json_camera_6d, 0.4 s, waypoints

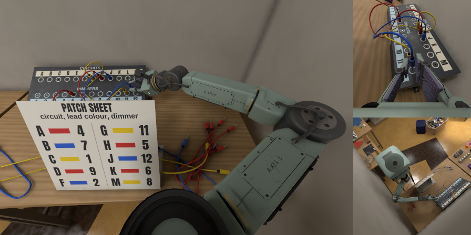R -192 -137 611, -78 -2 63, 21 -95 23, 15. Base. Head -2 47. Camera 1312, 0 -68 -73
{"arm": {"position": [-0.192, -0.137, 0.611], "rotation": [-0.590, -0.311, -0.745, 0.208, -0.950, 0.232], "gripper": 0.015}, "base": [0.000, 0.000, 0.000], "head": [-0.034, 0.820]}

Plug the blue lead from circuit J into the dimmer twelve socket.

{"arm": {"position": [-0.191, -0.133, 0.633], "rotation": [-0.591, -0.311, -0.744, 0.209, -0.950, 0.231], "gripper": 0.000}, "base": [0.000, 0.000, 0.000], "head": [-0.034, 0.820]}
